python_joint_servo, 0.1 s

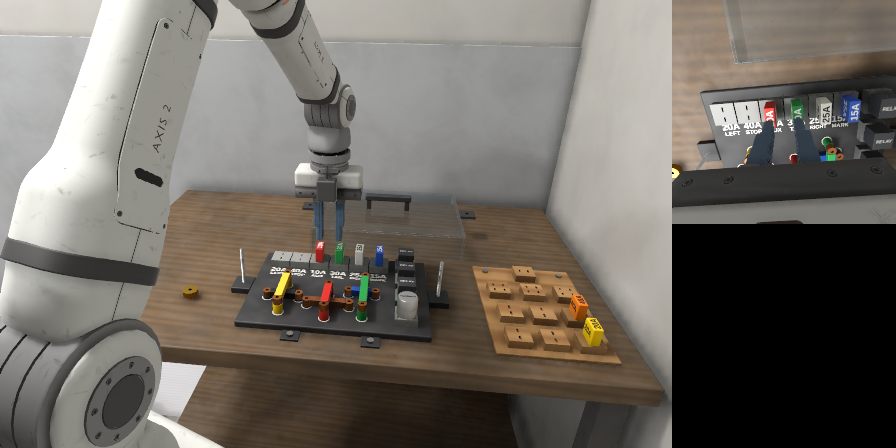R joints -5 27 105 -1 48 -16, 574 44 80, 0 -1 -100, 36 -93 1, 23. Torso joints 469. Base. Camera -94 -317 458, 80 42 -43, 47 -88 1
arm.servo_j([-0.087, 0.477, 1.834, -0.010, 0.832, -0.279])
arm.gripper.move(0.023)
torso.move(0.469)
base.move(0.000, 0.000, 0.000)

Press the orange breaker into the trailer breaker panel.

arm.servo_j([0.018, 0.470, 1.814, -0.005, 0.858, -0.388])
arm.gripper.move(0.028)
